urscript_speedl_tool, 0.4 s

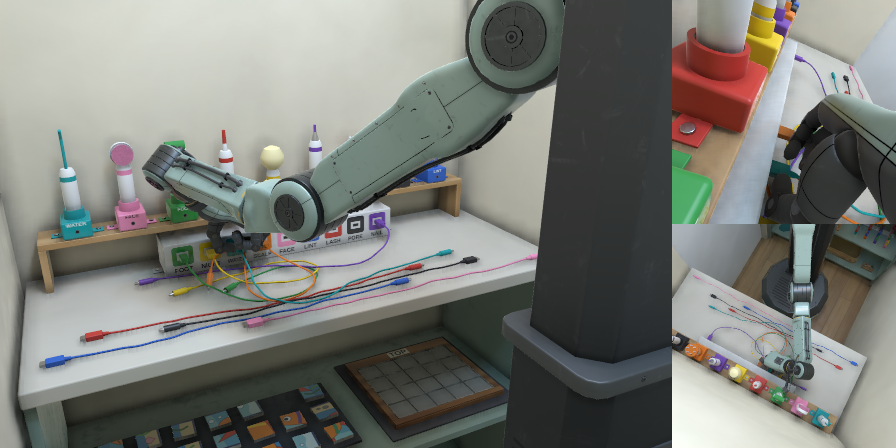R -213 494 1169, -3 97 23, 96 -3 27, 9, tips 22 36 128, 23 78 130, 8 51 87, -13 48 79. Base. Camera 533, -1 35 94, 100 2 0

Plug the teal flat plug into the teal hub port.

speedl(in_tool([-0.021, 0.004, -0.015, 0.00, 0.00, 0.00]), a=5)
rq_move(228)
set_thumb([0.004, -0.002, 0.000])
set_index([0.000, -0.003, 0.002])
set_middle([0.000, 0.002, 0.003])
set_ring([0.000, 0.000, 0.000])
set_base([0.000, 0.000, 0.000])
